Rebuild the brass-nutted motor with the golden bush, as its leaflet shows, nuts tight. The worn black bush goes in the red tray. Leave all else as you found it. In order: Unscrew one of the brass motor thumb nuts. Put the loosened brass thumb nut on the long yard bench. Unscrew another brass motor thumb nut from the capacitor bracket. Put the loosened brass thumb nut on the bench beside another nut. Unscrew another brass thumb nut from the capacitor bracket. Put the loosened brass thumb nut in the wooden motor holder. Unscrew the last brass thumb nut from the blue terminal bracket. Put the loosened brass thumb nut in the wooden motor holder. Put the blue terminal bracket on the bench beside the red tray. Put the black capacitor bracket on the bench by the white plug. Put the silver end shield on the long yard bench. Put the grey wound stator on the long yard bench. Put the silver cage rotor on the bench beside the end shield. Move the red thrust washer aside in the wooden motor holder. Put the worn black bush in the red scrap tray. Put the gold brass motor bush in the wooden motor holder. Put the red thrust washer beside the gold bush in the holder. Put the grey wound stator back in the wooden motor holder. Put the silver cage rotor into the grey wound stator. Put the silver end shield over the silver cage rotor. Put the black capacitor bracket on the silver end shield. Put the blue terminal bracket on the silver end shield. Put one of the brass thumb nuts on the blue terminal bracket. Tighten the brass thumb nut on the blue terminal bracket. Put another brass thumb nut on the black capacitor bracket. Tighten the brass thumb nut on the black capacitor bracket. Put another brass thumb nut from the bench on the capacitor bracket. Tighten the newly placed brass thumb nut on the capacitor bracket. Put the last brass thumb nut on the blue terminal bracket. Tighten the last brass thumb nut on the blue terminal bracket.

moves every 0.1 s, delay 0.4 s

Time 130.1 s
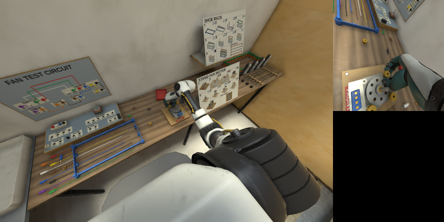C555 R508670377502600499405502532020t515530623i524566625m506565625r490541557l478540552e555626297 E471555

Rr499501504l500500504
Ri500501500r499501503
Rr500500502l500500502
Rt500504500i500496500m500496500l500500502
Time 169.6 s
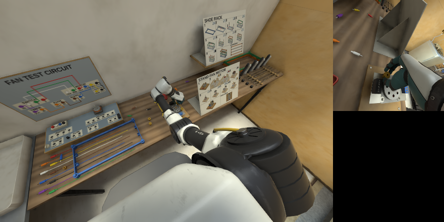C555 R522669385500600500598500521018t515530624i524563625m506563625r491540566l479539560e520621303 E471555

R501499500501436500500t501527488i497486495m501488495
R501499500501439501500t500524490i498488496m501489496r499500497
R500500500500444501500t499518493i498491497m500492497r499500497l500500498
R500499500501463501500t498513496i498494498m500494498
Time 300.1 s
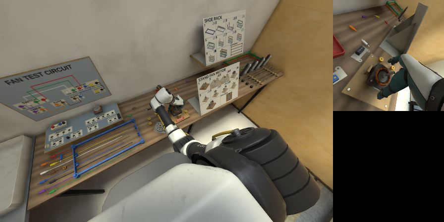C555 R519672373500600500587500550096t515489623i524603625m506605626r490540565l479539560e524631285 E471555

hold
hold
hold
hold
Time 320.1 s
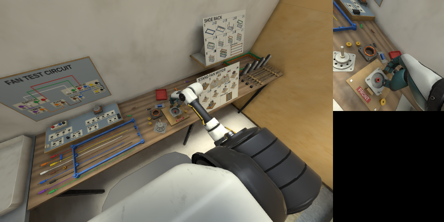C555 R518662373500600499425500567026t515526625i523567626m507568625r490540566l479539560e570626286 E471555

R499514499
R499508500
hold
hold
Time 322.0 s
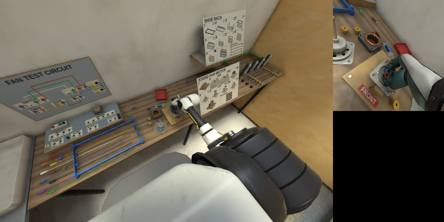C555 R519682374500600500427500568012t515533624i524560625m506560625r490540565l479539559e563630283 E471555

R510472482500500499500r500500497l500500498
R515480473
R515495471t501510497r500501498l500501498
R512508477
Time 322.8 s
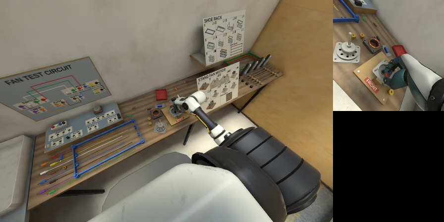C555 R524670365501600500427501568011t515534624i524560625m506560625r491540558l479540553e578625278 E471555

Rt502509497i499495498r500501499l500501499
hold
hold
Rt500505499i500497499m500498499
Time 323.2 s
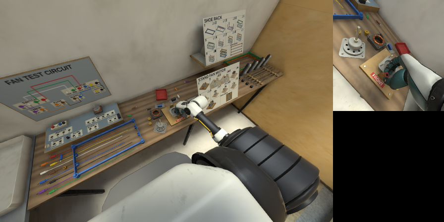C555 R526674361501600500427501568011t515534624i524560625m506560625r490541557l478541552e580625275 E471555

Rt499500500i500500501m500500501l500499501
Rt499498500i500502500m500502500r500499501
Rt500496500i500504500m500504500
Rt500494500i500506499m500507499r500499502l500500501
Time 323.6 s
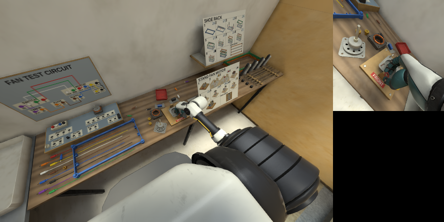C555 R526675361501600500427501568011t516534624i523561625m506560625r490542556l478542551e579626275 E471555

Ri500505500l501498503
Rm500503500r500499506l501498505
Rr500500504l500500504
R499498500r500500503l500500502
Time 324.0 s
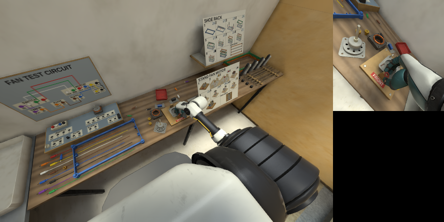C555 R526675361501600500427501568016t515532624i524563625m506562625r490541557l478541552e579626275 E471555

R499495500r500500502l500500502
R499492500r500500502
R499491499r500500502
R499492499r500500502l501500502
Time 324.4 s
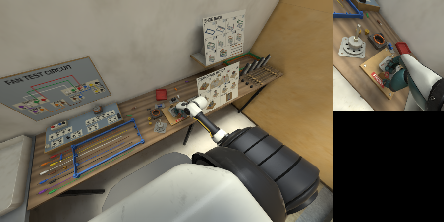C555 R526675361501600500427501568026t515527624i524568625m506568625r490540562l478539556e579626275 E471555

Rr500500502
hold
hold
hold
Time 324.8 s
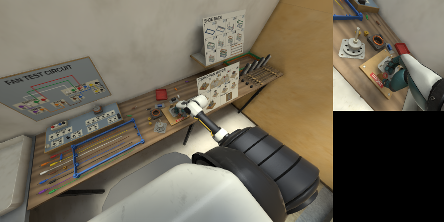C555 R526672361501600500427501568026t515527624i524568625m506568625r490540564l478539558e581625275 E471555

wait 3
R499497501t500501500m500499500
R498494503t501505499i500498499m500497499r500500499l500500499
R493493510500500501500t500501500i500499500m500499500r499500500l500499500
R488497518t500504500i500498500m500498500r500500499l500500499
R485505525t501507499i499496500m500497499r500500497l500500497
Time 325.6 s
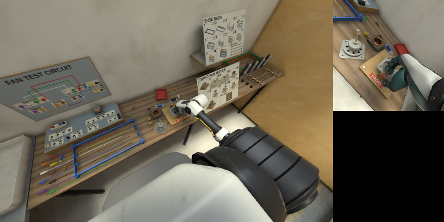C555 R526671361501600500427501568026t515527624i524568625m506568625r490540566l479539560e581624275 E471555

R484514528t500499500i500501500m500499500r500500501l500501500
R487522520t500502500i500499500m500497500r500500501
R493526510t500498500i500501500m500501500r500500502l500500502
R498523502t500504499i500497499m500498499r500500499l501500500
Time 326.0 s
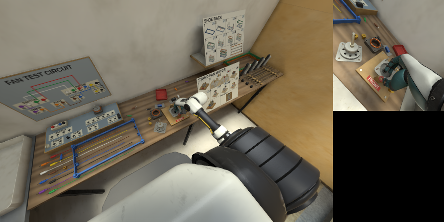C555 R524669365500600499427500568022t515529624i524566625m506566625r490540565l479539559e578625279 E471555

R500518500t500498501i500499501m500501501r500500501l500499500
R499513499t500501500i500500501m500499500r500501500
R499509499t500504499i500499499m500497499r500500498l500500498
R499506499t500498501i500499500m500501500r500500501l501500500
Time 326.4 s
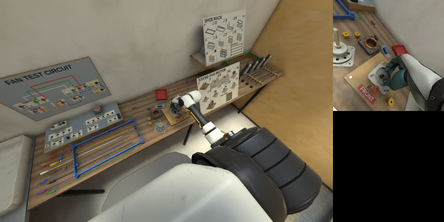C555 R519676373500600499427501568017t515532624i523565625m506563625r490540566l478540559e566629284 E471555

Rm500502501r500500501
Ri500501501m500504502
Rt500498500m500504502l500500501
Rm500504502
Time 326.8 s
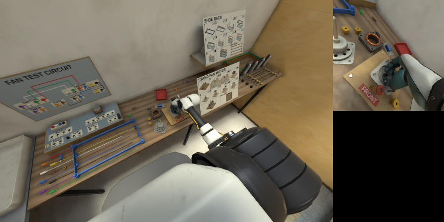C555 R519682373500600499427500568015t515533623i523564625m506562624r490541565l478539559e564630283 E471555

Rm500505502
hold
hold
Rt500505500i500494500m500497501
Rm500496500
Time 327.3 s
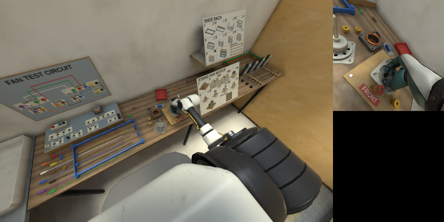C555 R519682373500600500427500568018t515530624i523564626m506562625r490541566l479539560e564630283 E471555

Ri500494500m500495500
Rt500504500i500496500m500496500
Rt500503499i500498499m500499499
Rt500507497i499497498m500498498r500500498l500501498
Rt501511496i499495498m500495497r500500497l501500497
Rl501500497
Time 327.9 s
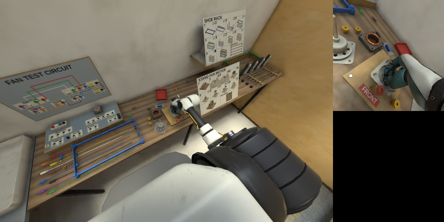C555 R519682373500600500427500568010t515533624i524559626m506559625r490541566l479539560e564630283 E471555

R500498500i499494498r500500497l501500497
R500494500r500500497
R499485500t501508498r500500497l500500498
R498475501r500500497l500500498
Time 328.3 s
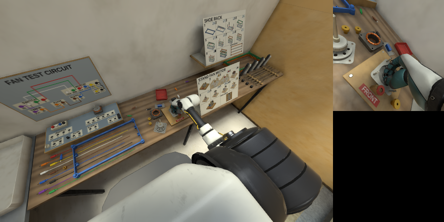C555 R519682373500600499427500568007t515536623i524558625m506558625r490541564l479539557e563630283 E471555

R494467508500501499500
R487463520500503499500t501509497r500501497l500501498
R479466533500505500500
R474474542500505500500
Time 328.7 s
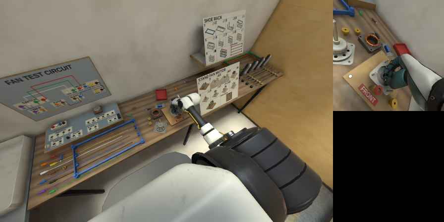C555 R519677373500600500427500568007t515535624i524557625m506558625r490540560l479539554e565629284 E471555

R471480547500506500500r499501498l500501499
R471482547500506500500
R470482547501506500500
R471482547501506499500
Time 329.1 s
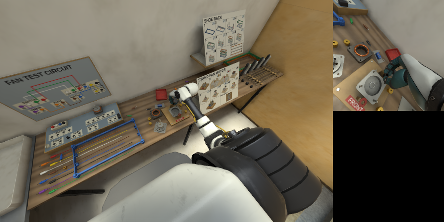C555 R514665383500600500430500572007t515535624i524557625m506558625r490541558l479540552e560628291 E471555

R471482546501506499500
R473483544501505499500
R478487536501504500500
R485490524501503500500
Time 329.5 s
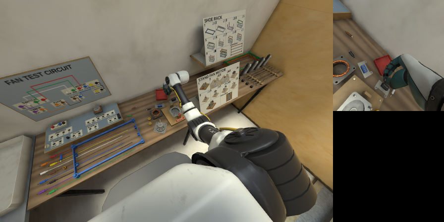C555 R502657402500600499436501577007t515535624i524557625m506558625r490542556l478541551e541621306 E471555

R492495513
R496498505
R499500500501501500500
hold
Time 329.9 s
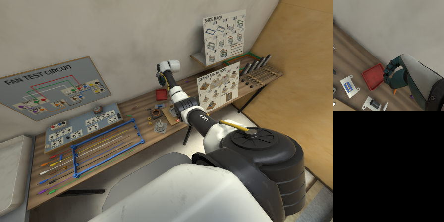C555 R492651419500600499441501581007t515535624i524557625m506558625r490542556l478541551e523602323 E471555

hold
hold
hold
hold
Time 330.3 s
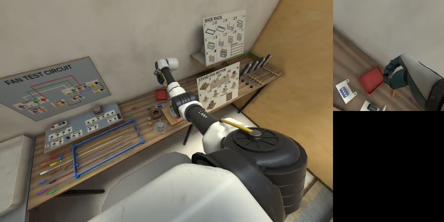C555 R491650420500600499442501582007t515535624i524557625m506558625r490542556l478541551e521600324 E471555

R500500499
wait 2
R500501499
R500507499e500506501
R500515499e500514500
R500524499e500522500
R499529499e500525500
R499527499e500525501
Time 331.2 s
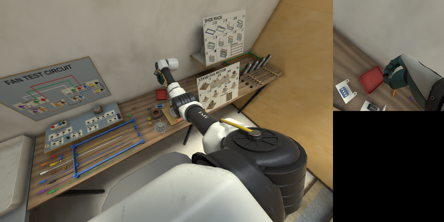C555 R491650420500600500442500582007t515535624i524557625m506558625r490542556l478541551e521600324 E471555

R499523499e500525500
R500521499e501525500
R500521499e501525500
R500522499e500525501
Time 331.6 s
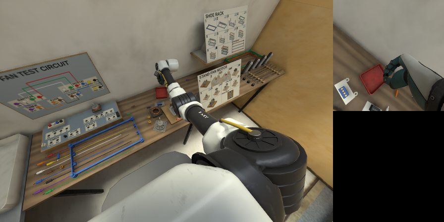C555 R492653420500600499442501582007t515535624i524557625m506558625r490542556l478541551e522602323 E471555

R499521499e500525501
R500521498e501526500
R500519499e501525500
R500517499e501525501
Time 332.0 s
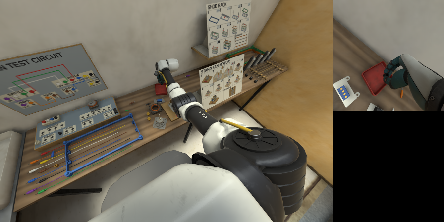C556 R492652419500600500442501582007t515535624i524557625m506558625r490542556l478541551e522601322 E471555

R499513499e501525501
R499506499e501518501
hold
hold
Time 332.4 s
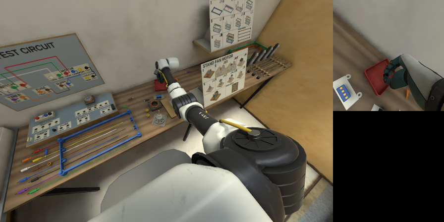C557 R493652417500600500442501582007t515535624i524557625m506558625r490542556l478541551e524604320 E471555

hold
hold
hold
hold
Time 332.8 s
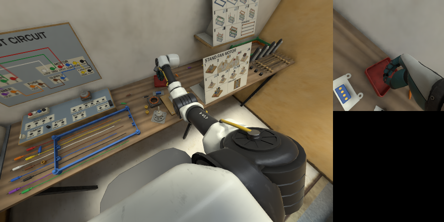C557 R494648416500600500442500582007t515535624i524557625m506558625r490542556l478541551e525604319 E471555

hold
hold
hold
hold
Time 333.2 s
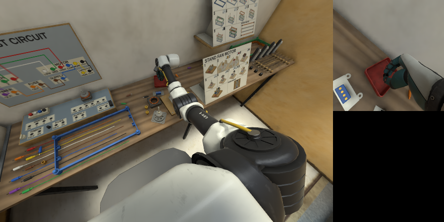C557 R494649416500600500442500582007t515535624i524557625m506558625r490542556l478541551e525604319 E471555

R498502505
R497504510
R496510511
R497517507
R498516503
R500512501
hold
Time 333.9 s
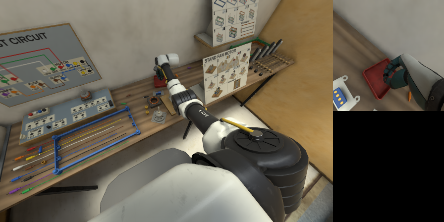C557 R493650419500600499442501582007t515535624i524557625m506558625r490542556l478541551e522598323 E471555

R500503499501500500500
hold
Rt501510497m499497499r500501499l500501499
hold
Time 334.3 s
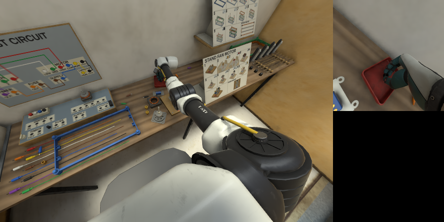C557 R493655420500600499442501582007t515535624i524557625m506558625r490542556l478541551e521595324 E471555

Rt501505498i500498499m500498499
Rt500499500i500499500m501500500r500499501l500499501
Rt500497500i500502500m501502500
Rt500496500i500504500m500504500
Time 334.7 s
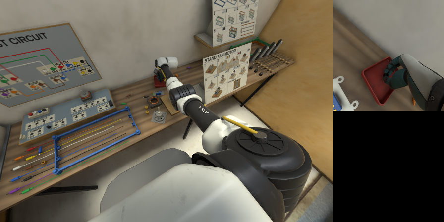C557 R493656420500600500442500582007t515535624i524557625m506558625r490542556l478542551e521595324 E471555

Rt500494500i500508500m500507500r500499502l501500501
Ri500508500m500507500r500500504l500500503
Ri500505500m500504500r500499503l501499503
Rr500499506l501497504
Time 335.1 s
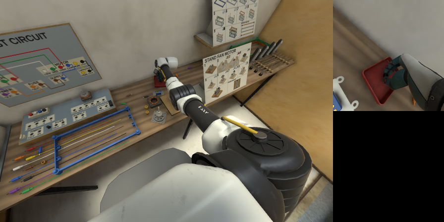C557 R493656420500600500442500582011t515533624i524558625m507559625r490541557l478541551e521595324 E471555

R500498499l501498503
R500495499r500500504l501499503
R500490499r500500502
R500485499r500500502l500500502
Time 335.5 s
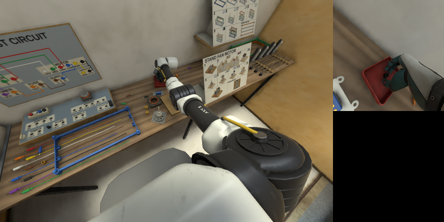C557 R493656420500600500442500582023t515528624i524566625m507566625r490541560l478540554e521595324 E471555

R500484499
R500487499
R499492499
R499496499
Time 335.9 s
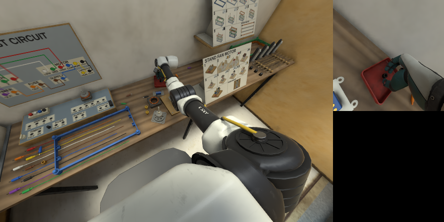C557 R493653420500600500442500582024t515528624i524566625m506566625r490540565l479539558e521596324 E471555

hold
hold
hold
hold
